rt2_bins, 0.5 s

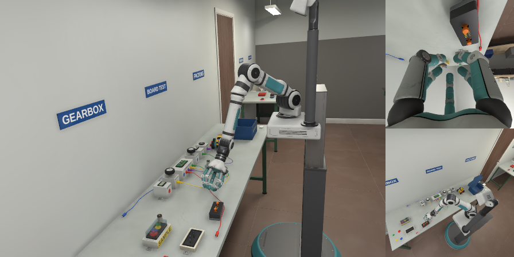R 420 522 135, 22 62 -75, -35 77 53, 36, tips 0 -26 147, 25 -8 146, 16 21 147, -15 21 146, -24 -8 146. Base. Camera -27 1761 843, 37 -89 -28, -93 -36 -8

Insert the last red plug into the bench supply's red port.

0 78 201 129 124 129 186 196 128 128 128 128 128 128 128 128 128 128 128 128 128 128 128 128 128 128
